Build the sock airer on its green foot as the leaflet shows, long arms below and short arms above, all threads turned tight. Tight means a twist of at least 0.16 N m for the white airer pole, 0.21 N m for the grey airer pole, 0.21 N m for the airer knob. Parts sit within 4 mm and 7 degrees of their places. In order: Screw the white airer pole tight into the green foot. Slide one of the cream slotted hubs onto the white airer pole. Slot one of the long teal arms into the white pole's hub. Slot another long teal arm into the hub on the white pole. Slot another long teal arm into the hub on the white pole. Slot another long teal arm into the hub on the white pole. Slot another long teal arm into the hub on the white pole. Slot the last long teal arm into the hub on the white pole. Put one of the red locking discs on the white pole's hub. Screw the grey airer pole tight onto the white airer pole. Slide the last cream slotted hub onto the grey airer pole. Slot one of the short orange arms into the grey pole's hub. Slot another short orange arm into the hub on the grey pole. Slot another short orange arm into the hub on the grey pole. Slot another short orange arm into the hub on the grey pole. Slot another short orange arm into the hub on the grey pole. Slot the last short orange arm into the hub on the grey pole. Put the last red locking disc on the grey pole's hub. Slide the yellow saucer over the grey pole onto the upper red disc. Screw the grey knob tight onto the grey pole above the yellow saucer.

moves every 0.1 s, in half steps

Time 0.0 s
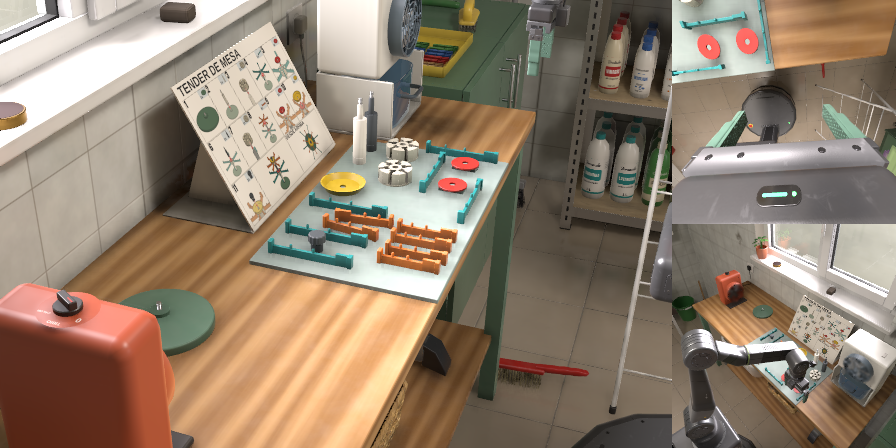C529 R604660701500600500539500592110e656561636

R502498498
R500494498
R500480498e500482500
R500464498e500464500
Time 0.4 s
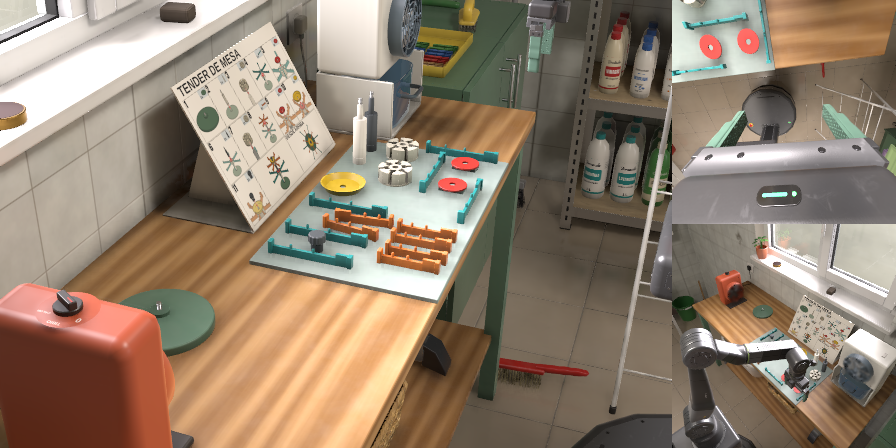C529 R603657701500600500539500592110e656560636

R502452500e502456500
R502450500e502458498
R502454498e502458498
R502458498e500458500
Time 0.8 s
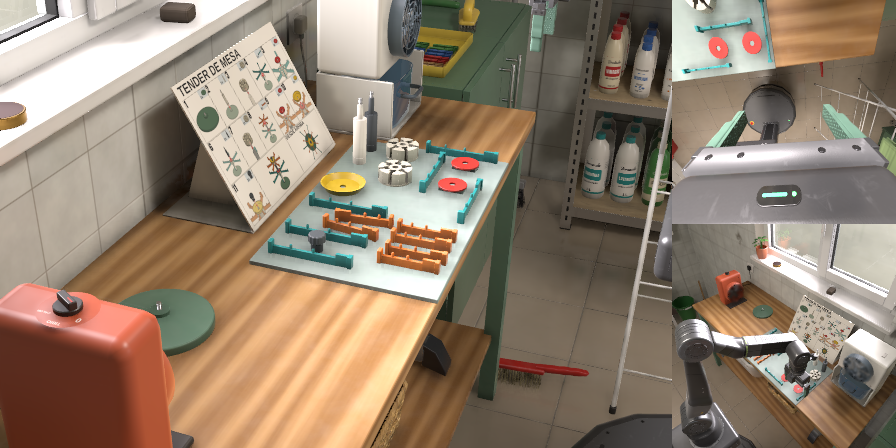C529 R604647701500600500539500592110e656551636

R500464498e498458502
R500478498e496466504
hold
hold
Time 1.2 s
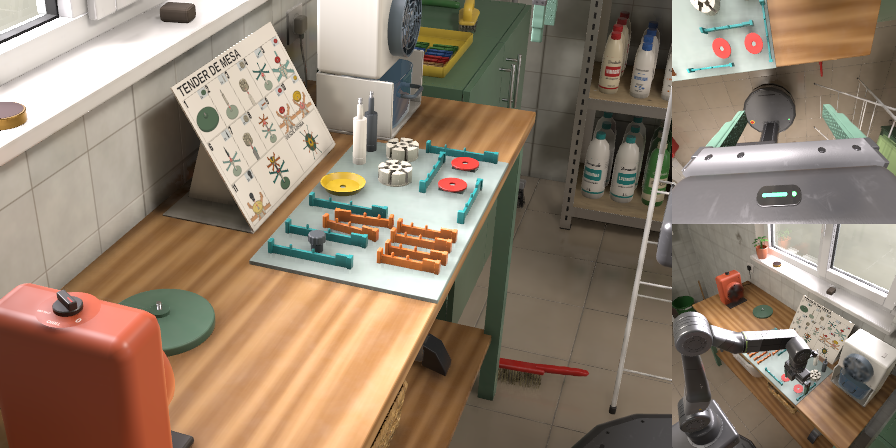C529 R604643701500600500539500592110e655544636

hold
hold
hold
B501502500
B504508500
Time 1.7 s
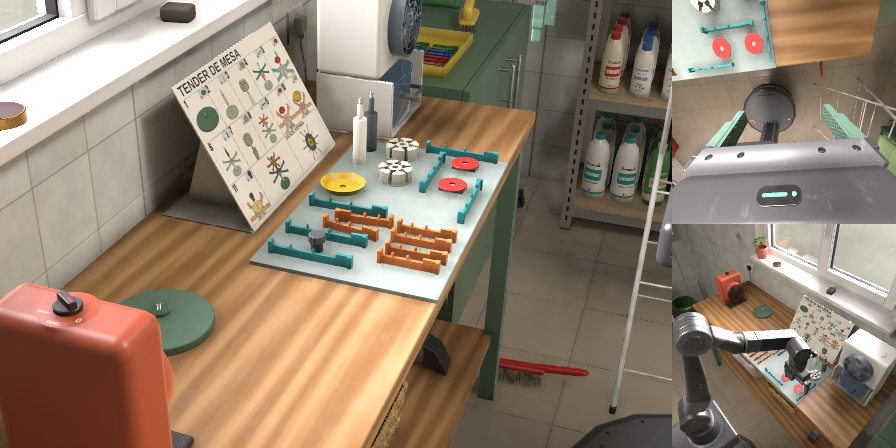C529 R603643701500600500539500592110e655544636

R500498498 B508516501
B513524502
B517532502
B521540502
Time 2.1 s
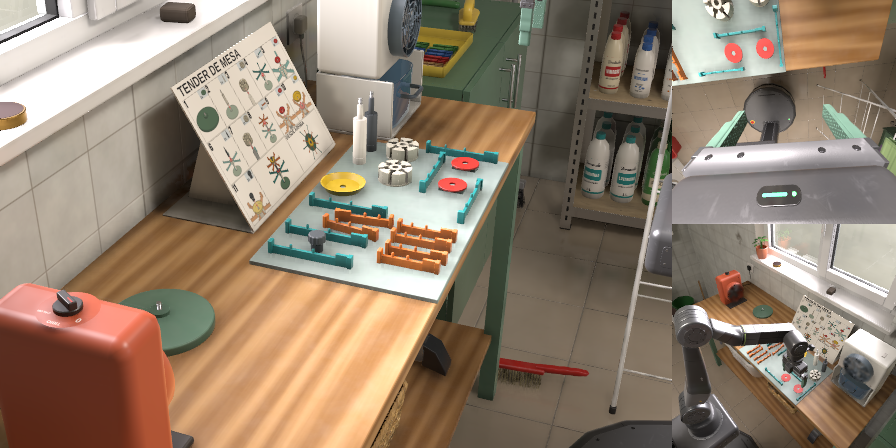C529 R595643694500600500539500592110e647544629

B524546503
B527551503
B529555503
B530558503
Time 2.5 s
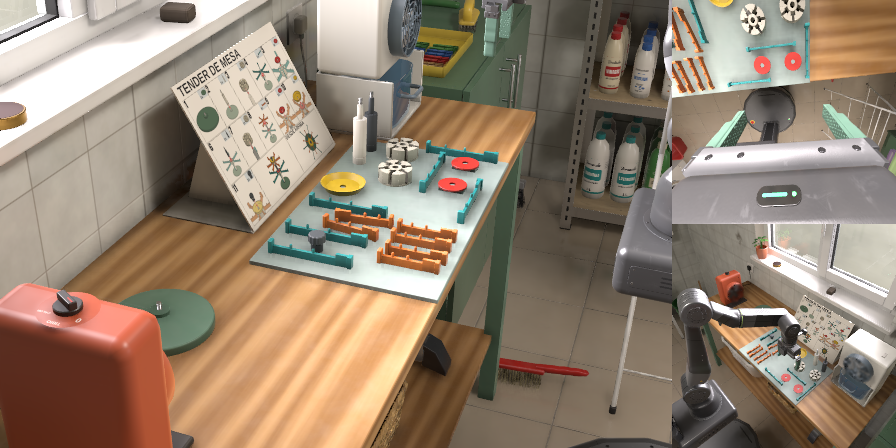C529 R575643677500600500538500592110e627544613

B531560503
B532561504
B532560504
B531558503
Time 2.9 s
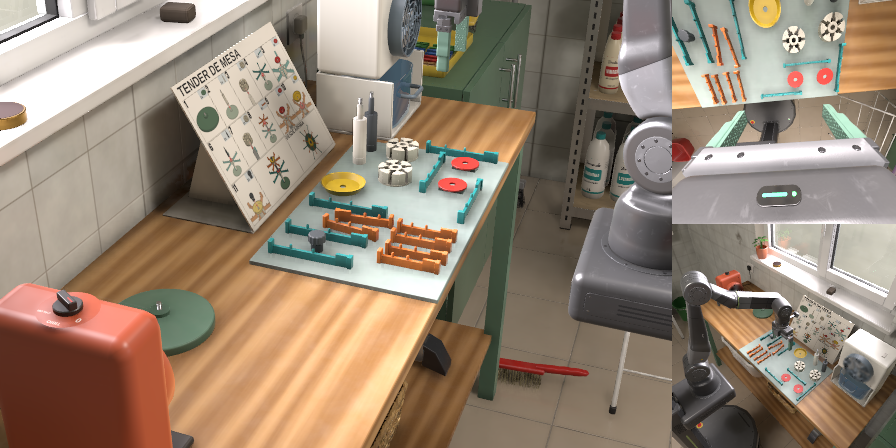C529 R551643657500600500537500593110e604544593

B529555503
B526551503
B524546503
B521540502
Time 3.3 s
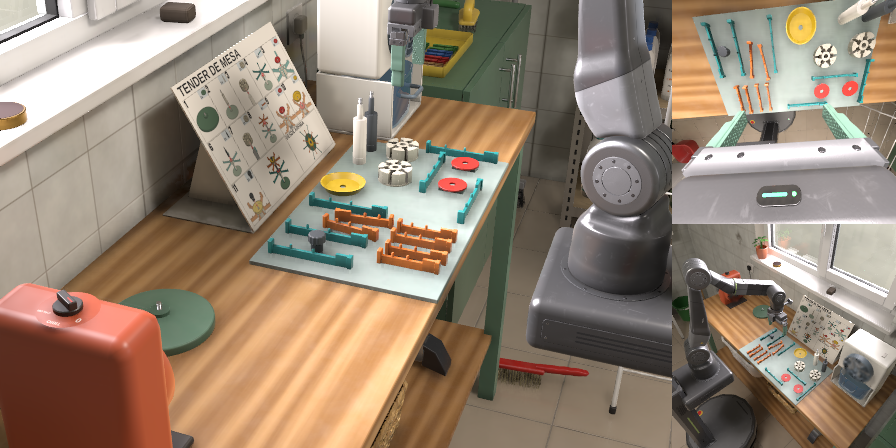C529 R531643639500600500536500593110e585544576

B517533502
B513525502
B509517501
B505509500
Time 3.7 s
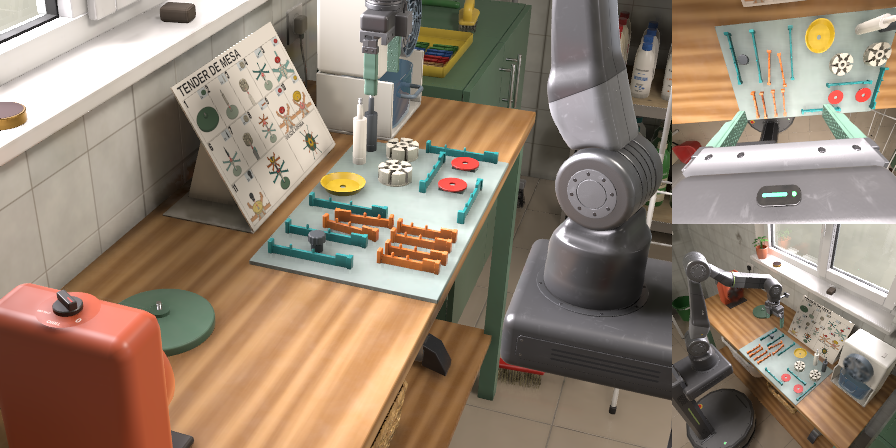C529 R520643630500600500536500593110e575544567

hold
hold
hold
hold
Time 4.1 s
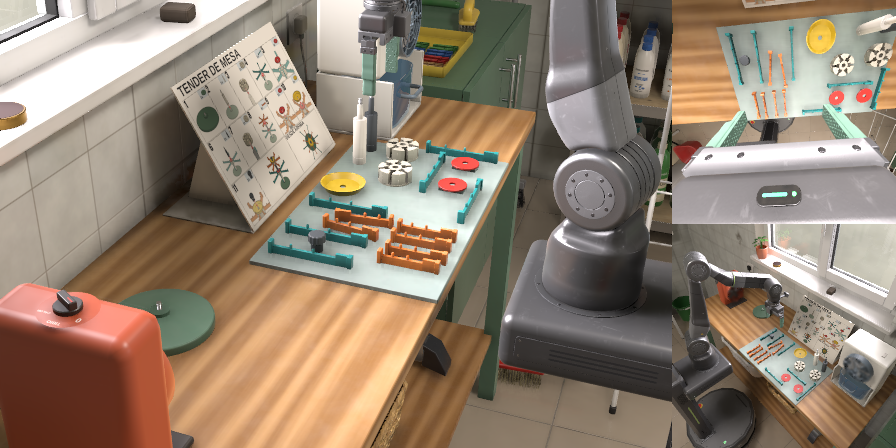C529 R520643630500600500536500593110e574544567

R500500500
R500504508500502500500
R500512520500504500460
R498524538500506500460
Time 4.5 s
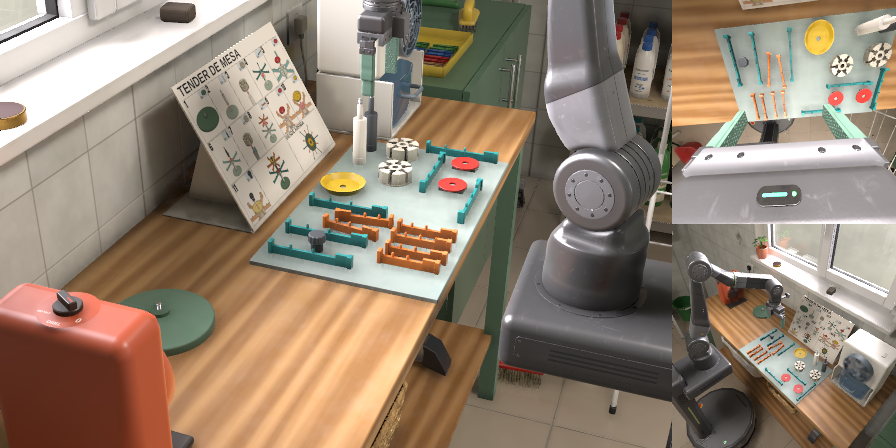C529 R520644632500600500537500593110e573545569

R496532558500508500460
R494540582502512500500
R494542600502514500460
R492542610500514500470
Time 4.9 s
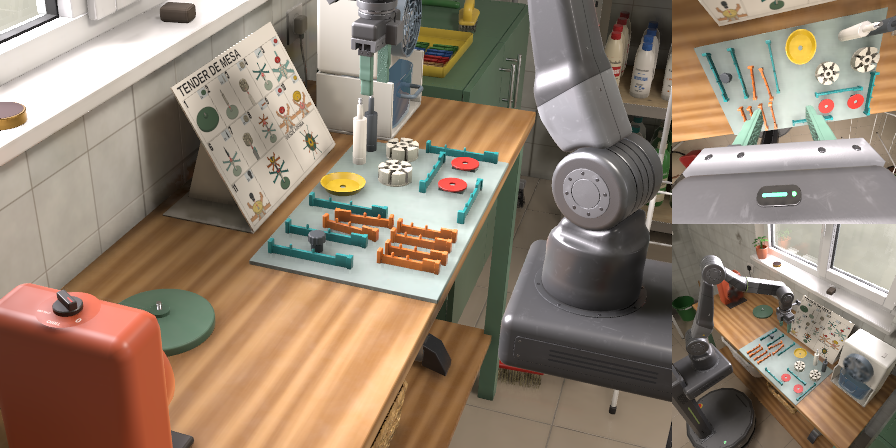C529 R518652650501600500545500589054e564551582

R492542614500514500500
R492542616502512502500
R492542616502510502500
R494542612502510500500
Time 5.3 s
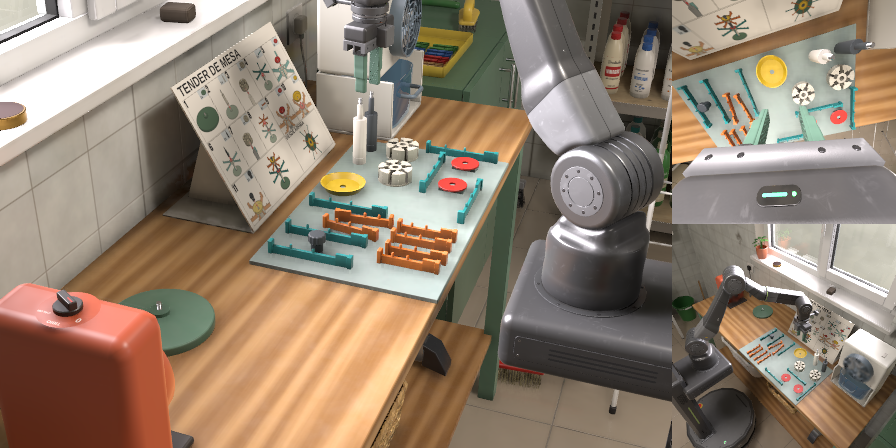C529 R516662675500600499553501585042e555564601

R494542604502510500500
R494538586
R494534568502504500500
R496524544502504500500
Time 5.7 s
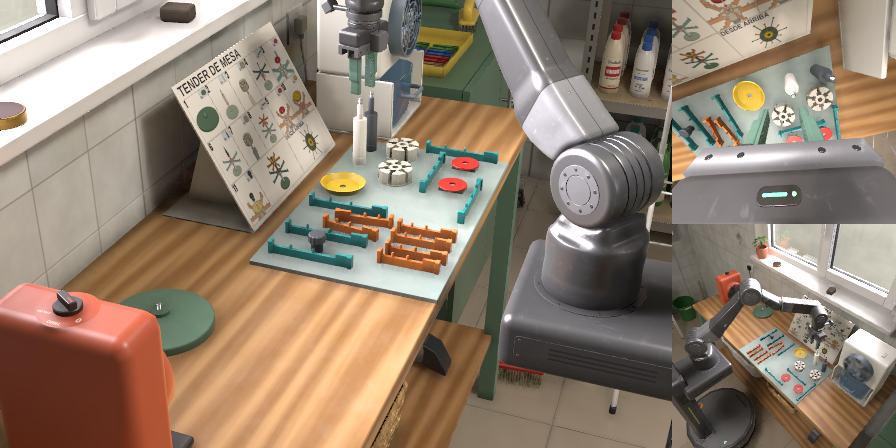C529 R515671695500600499557501582042e550578616

R498512526
R500502510
hold
hold
hold
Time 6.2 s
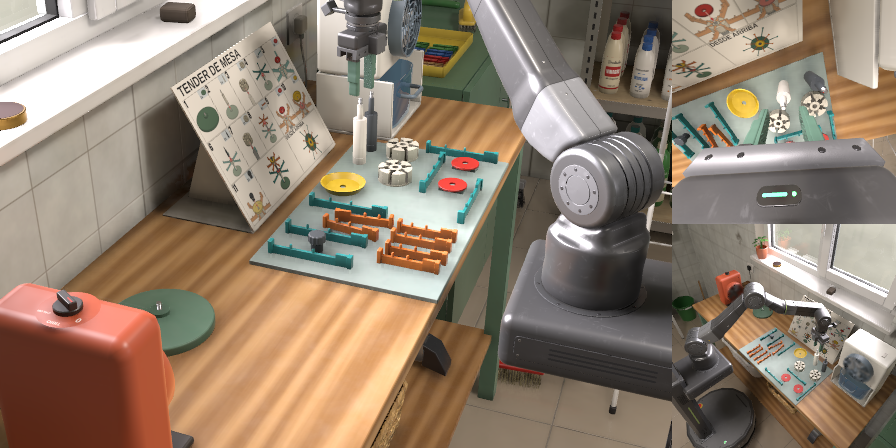C529 R514673699500600500558500581042e549582619

hold
hold
R502496496
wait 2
R500498496
hold
R500504496
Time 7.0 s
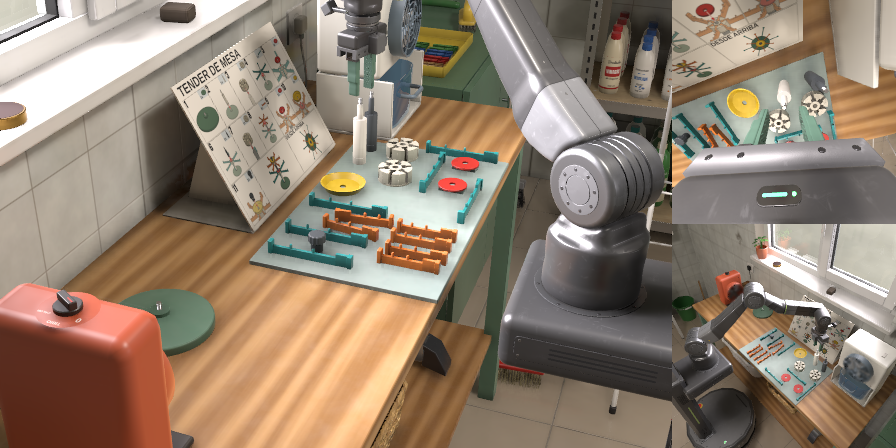C529 R514673699500600500558500581042e549581619

R500518498
R500534498
R500548498
R500554498
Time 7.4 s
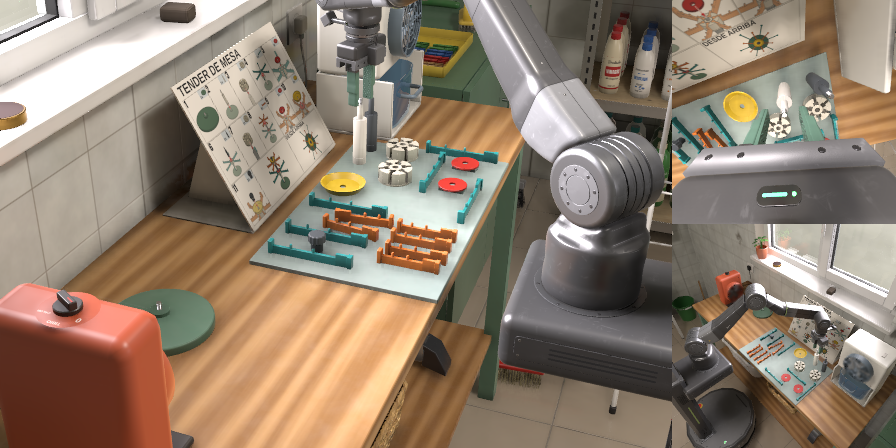C529 R514680699500600500558500581042e548584621

R500558498
R500554498
R502544496
R502530496
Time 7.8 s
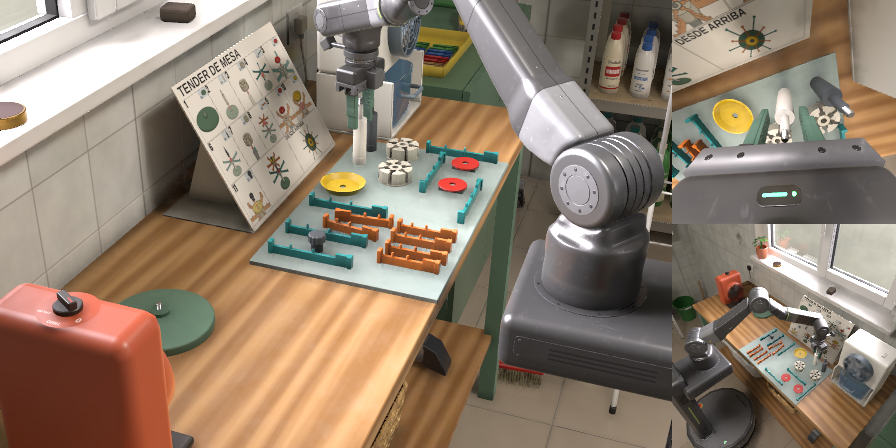C529 R514692699500600500558500581042e546589623

R502518498
R502510498
hold
hold
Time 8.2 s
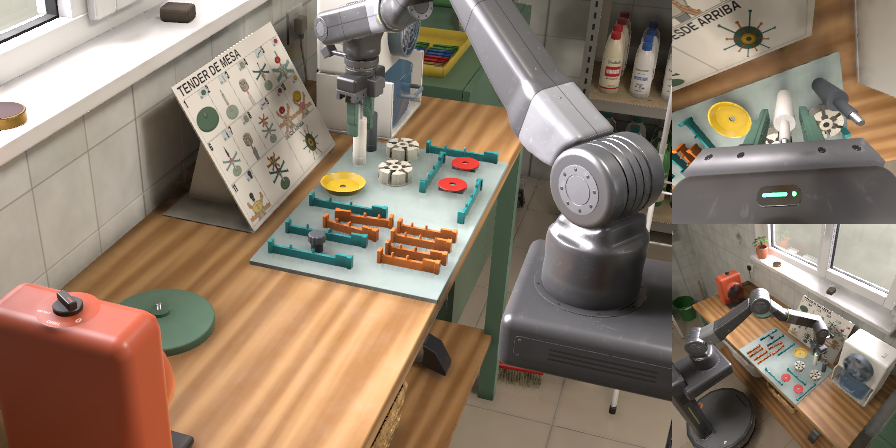C529 R514695699500600500558500581042e545591624

R500496498502500500460
R500498498502500500460
R500498498500500500460
R502498498500500502468
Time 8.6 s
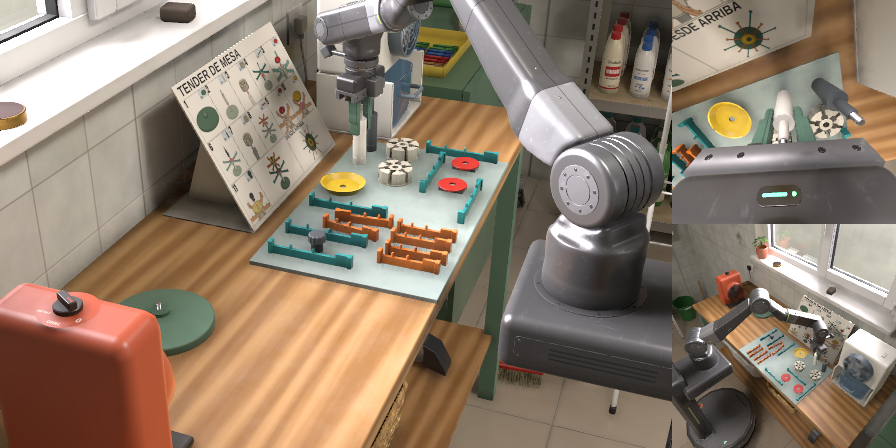C529 R514695699500600500558500581027e545590624

hold
R500498498500500500500
R500498498
hold
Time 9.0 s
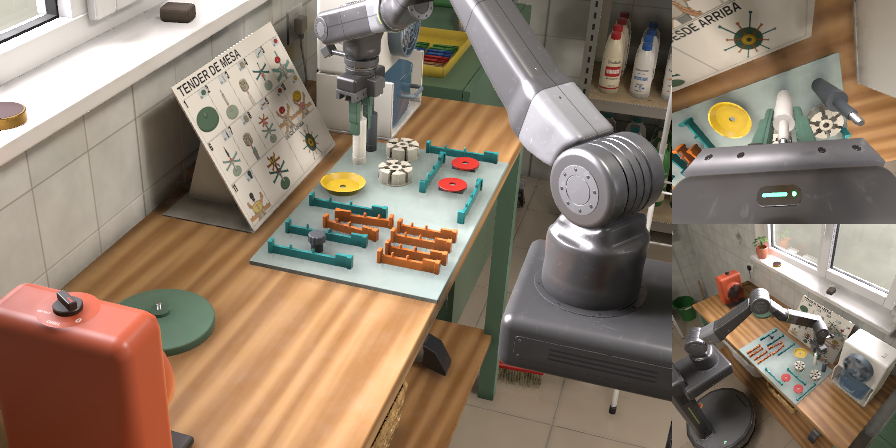C529 R514695699500600500558500581027e545591624

hold
hold
hold
R502486496
R500474496
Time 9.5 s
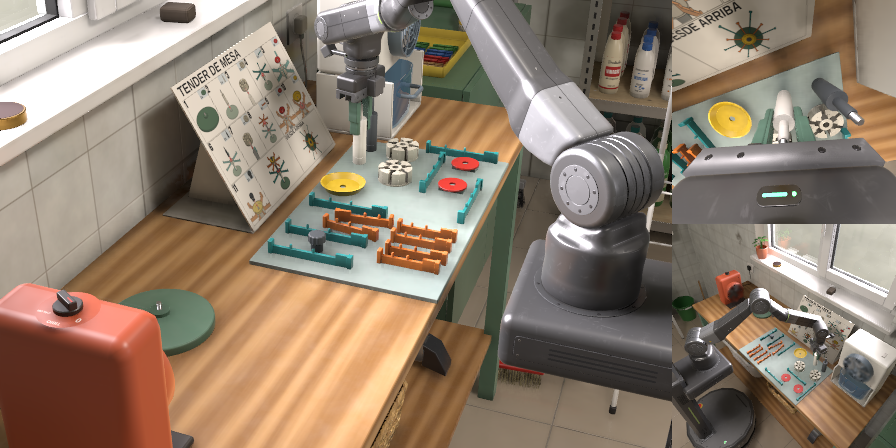C529 R514694699500600500558500581027e546590624

R496454490500496500500
R490442480500488500500
R482446462500476500500
R472460442500464500500
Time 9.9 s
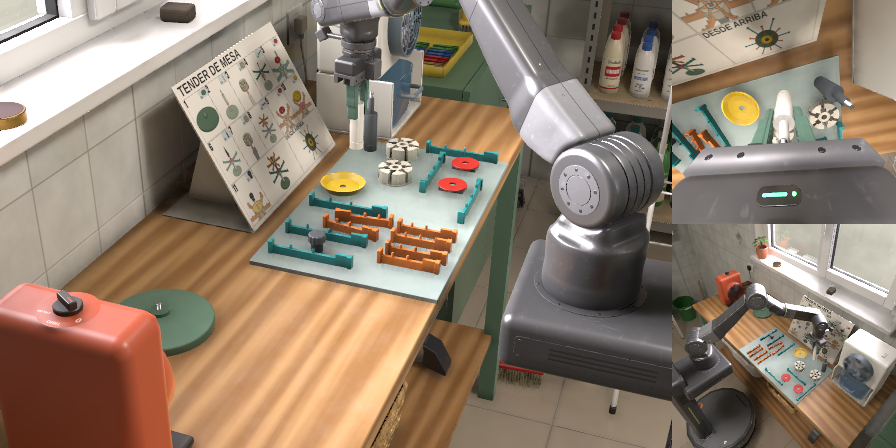C529 R512684695500600500550500587027e546583619

R458478422500448500500
R448490406500436500500
R444496396500430500500
R442496392500426500500
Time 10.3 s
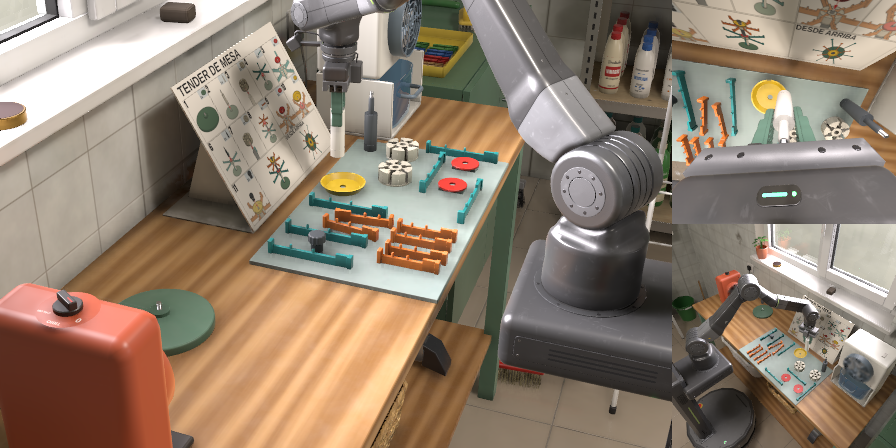C529 R501681676500600500507500600027e543575607

R442498392500424500500
R440498392500424500500
R440498390500424500500
R440498390500422500500
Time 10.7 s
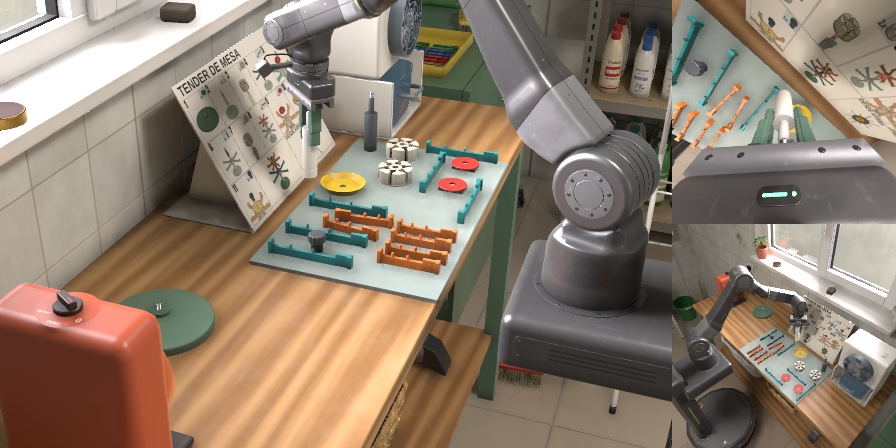C529 R488681652500600500451500587027e537570594

R442498392500422500500
R442498392498422500500
R442498392498422500500
R440498392500422500500
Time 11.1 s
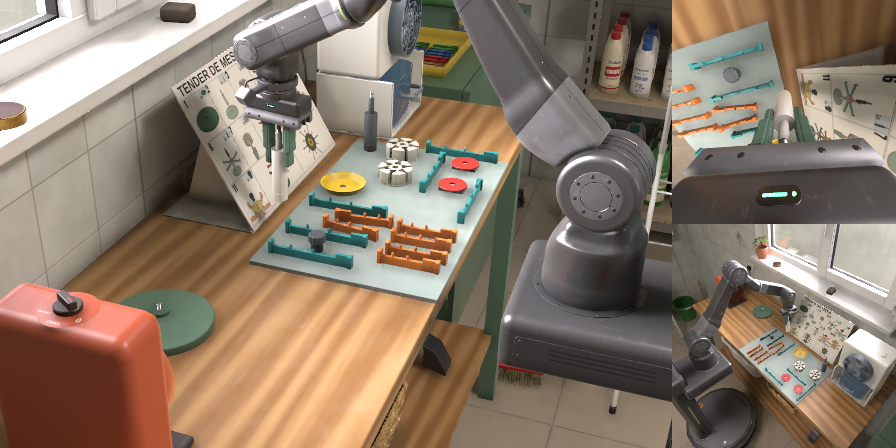C529 R474681629500600500410500544027e532568581

R440498392500422500500
R442498392500422500500
R442498392498424502500
R442498392498424502500
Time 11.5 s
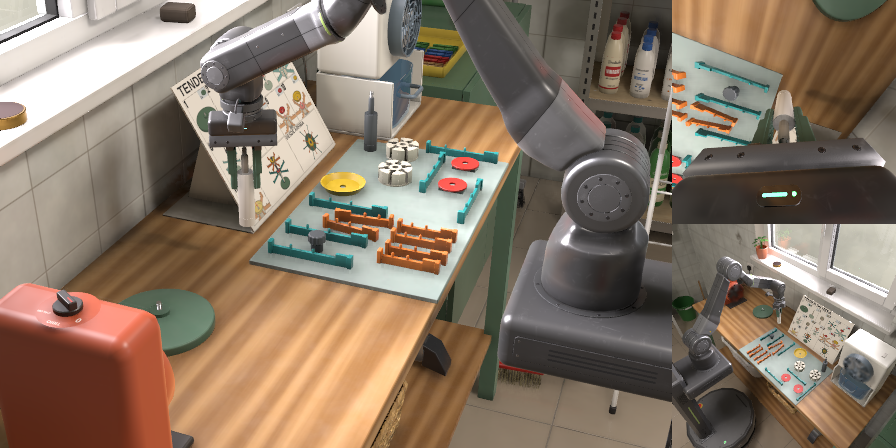C529 R461681605500600500401500486027e527568569

R440498392500422500500
R440500392500424500500
R442500394500424500500
R442498394498426500500
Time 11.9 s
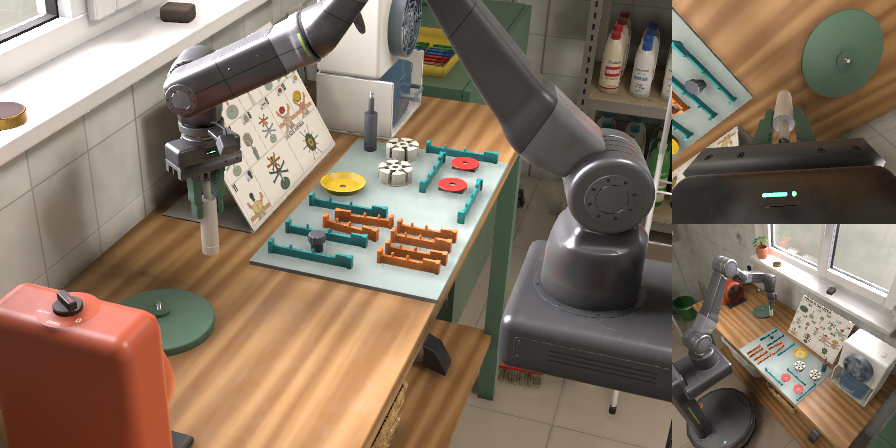C529 R448681581501600501425501434027e521572557

R444498396498428502500
R446498402500432502500
R456500418500442500500
R466500436498456500500
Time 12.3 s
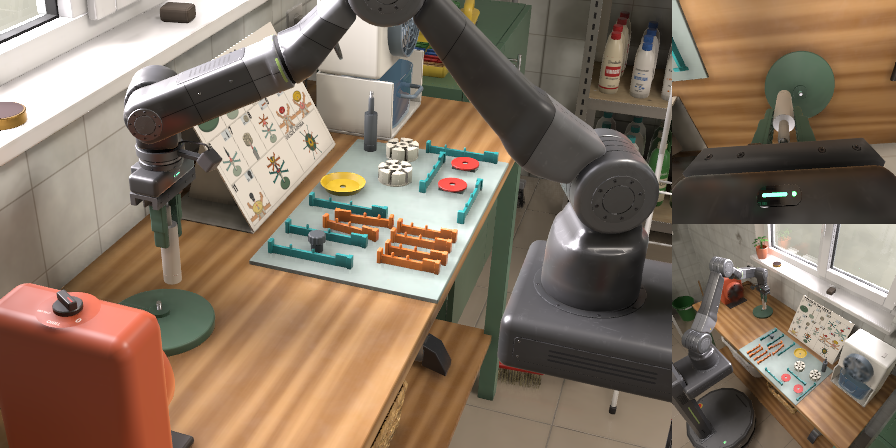C529 R436682560500600501467501406027e516577546

R478500458498470502500
R486498474500482502500
R496500488500492500500
hold
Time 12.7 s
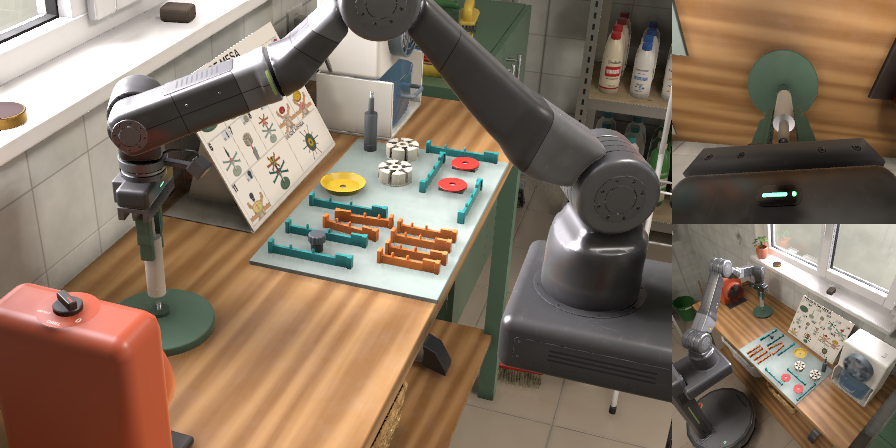C529 R432682553500600500483500402027e514580543

R502498502
hold
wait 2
R504498502
R504498504
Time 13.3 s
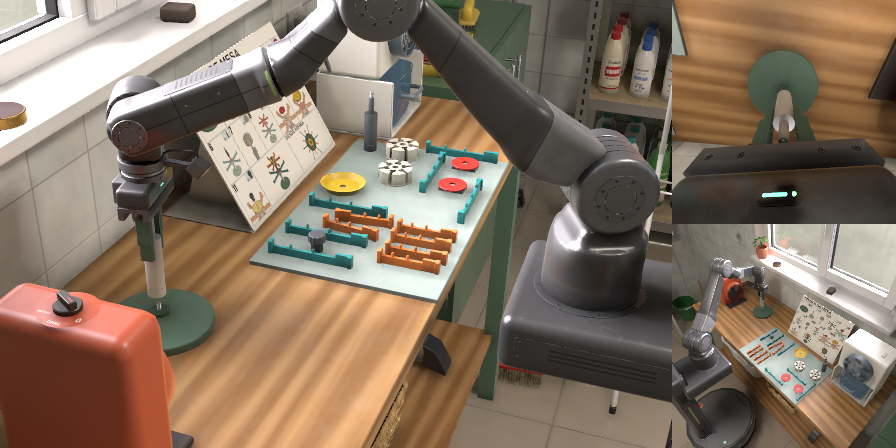C529 R432682554500600500482500402027e513580543

R504498504
hold
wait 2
R504500504
R504504506
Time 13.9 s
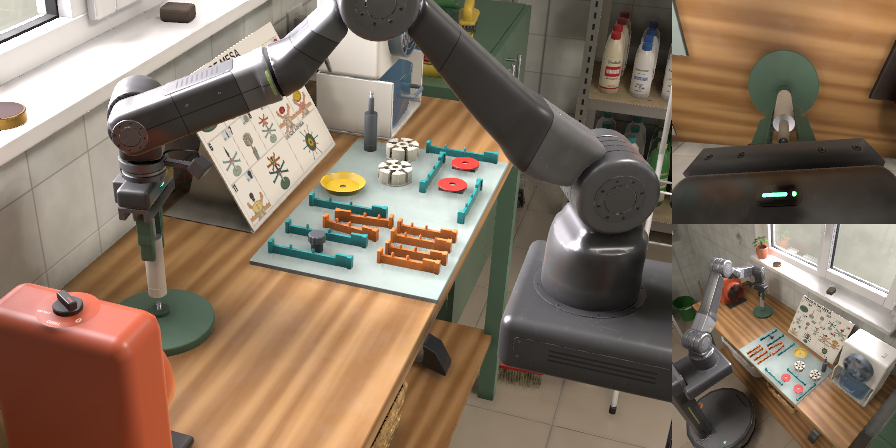C529 R432682554500600500482500402027e514580543

R504508504
R502510502
R502508500
R502508500
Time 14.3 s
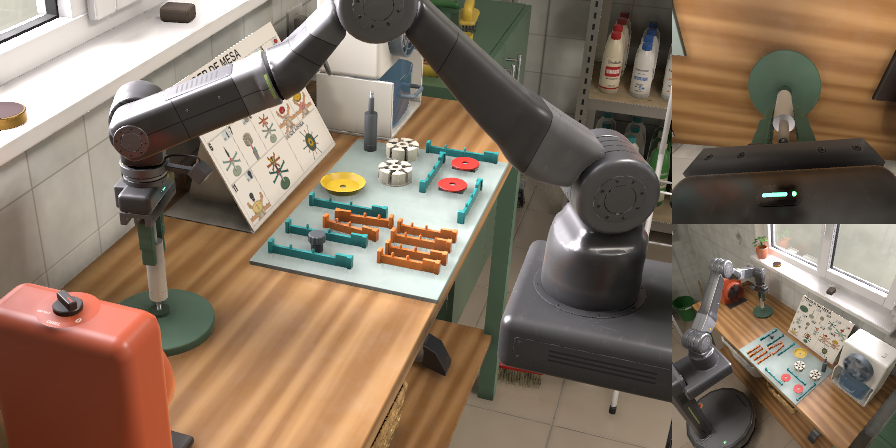C529 R432685555500600500482500402027e513581543

R504510502
R504510502
R502508502
R502510500
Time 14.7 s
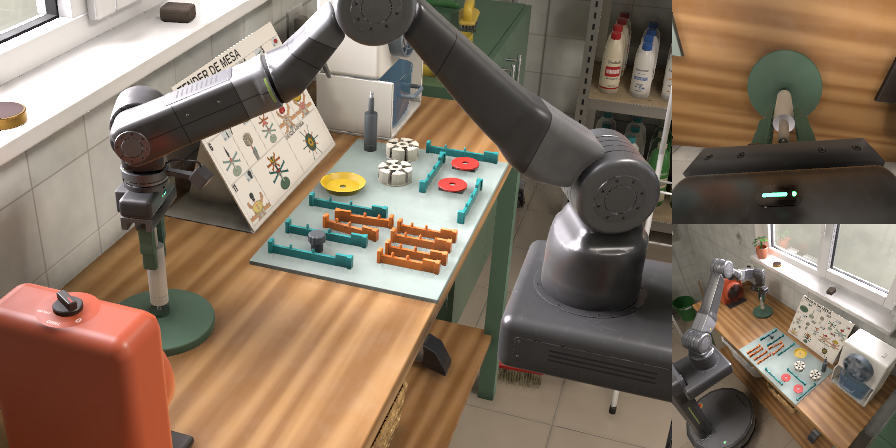C529 R432686555500600500482500402027e512582543

R502498500
hold
hold
hold
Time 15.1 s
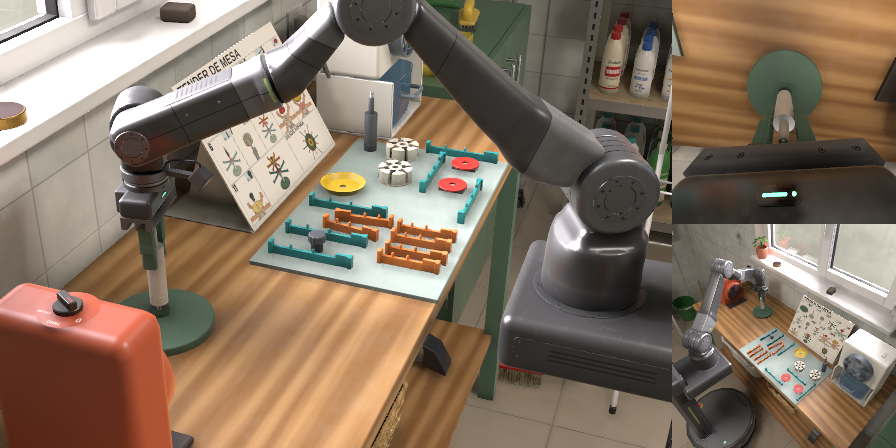C529 R432686554500600500482500402027e512581543

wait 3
R502500502
R502504502
R504506502
R504506502
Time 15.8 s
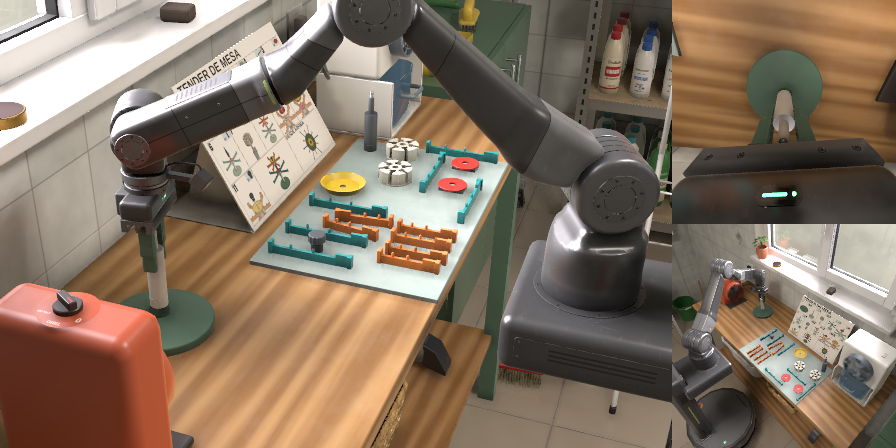C529 R432688554500600500482500402027e512582543

R504504502
R504504502
R504504502
R504506502
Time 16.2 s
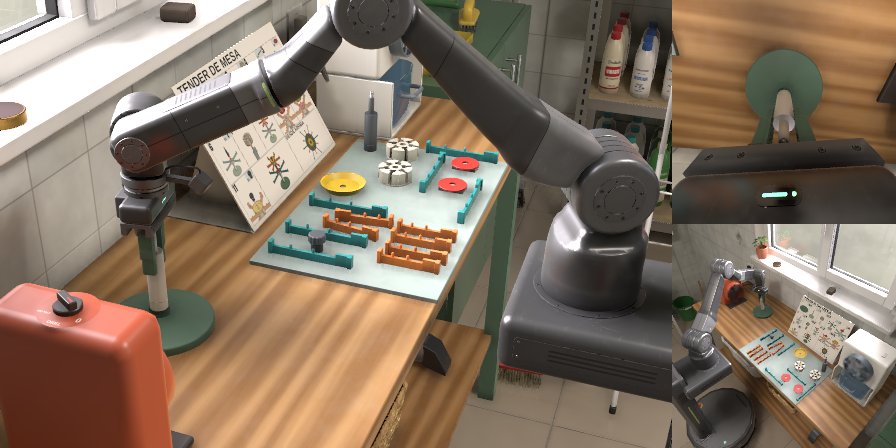C529 R432689554500600500482500402027e511582543

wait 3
R504506502
hold
R504506500
hold
R504504502
hold
hold
R506504500
hold
R504504500
R502504500
hold
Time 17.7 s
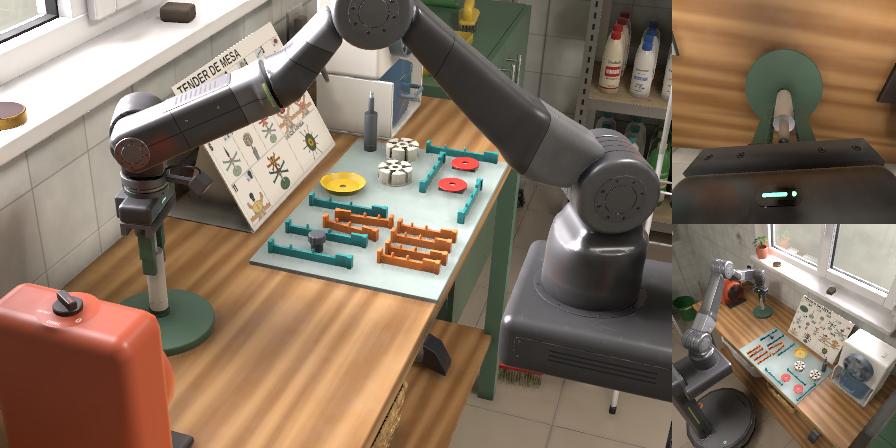C529 R432689554500600500482500402027e511583543

hold
R502506502
R502506504
R502504504
R504504504
hold
R506504504
R508504504
hold
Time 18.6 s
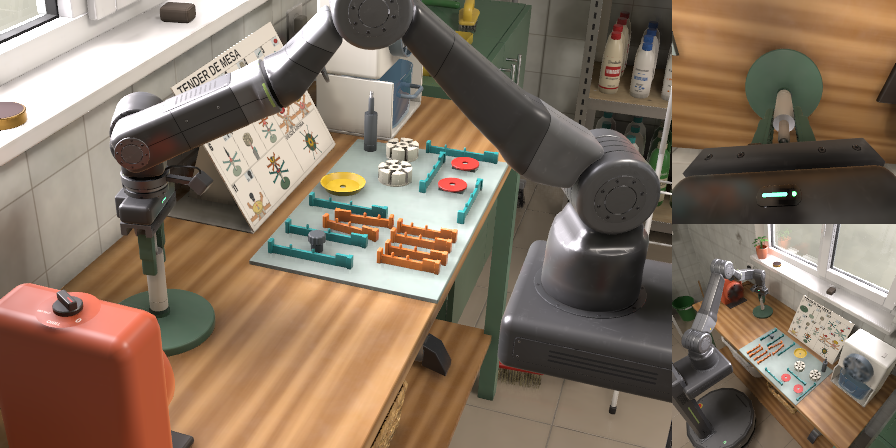C529 R432689554500600500482500402027e511583543

R508504502
R510504502
R510504500
R510506498
R508506498
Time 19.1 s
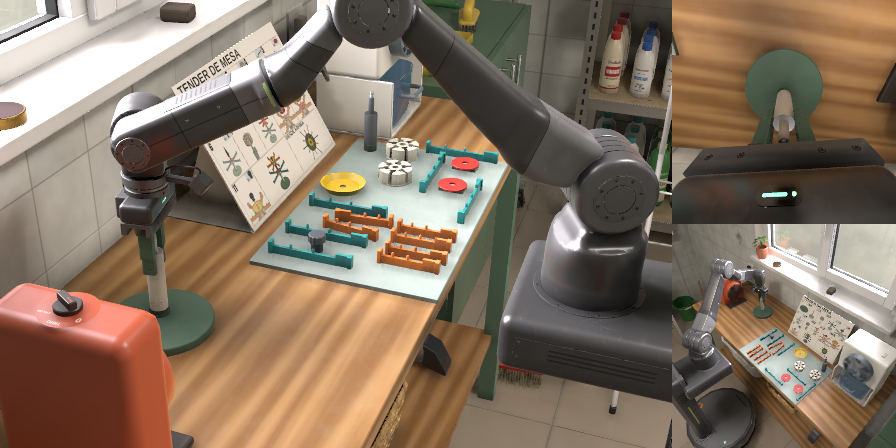C529 R432689554500600500482500402027e512582543

R506506498
R502506498500498500500
R500506500
R498506500
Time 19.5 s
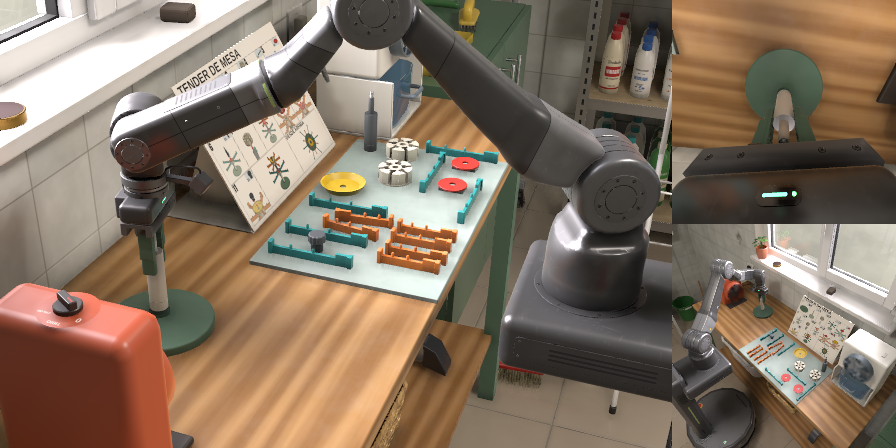C529 R432689554500600500483500401027e511583543

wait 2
R500504500
R498504500
R496504498
R494504500
hold
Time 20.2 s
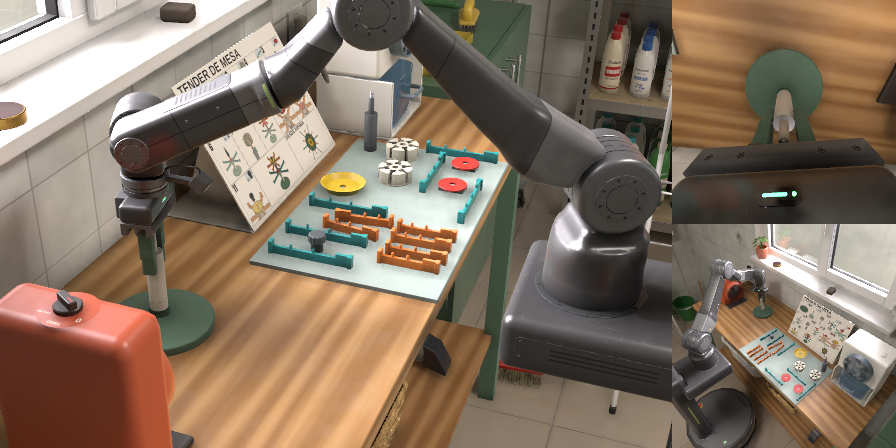C529 R432689554500600500483500401027e511583543

R492504502
R500500500500500500500
hold
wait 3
R502498500
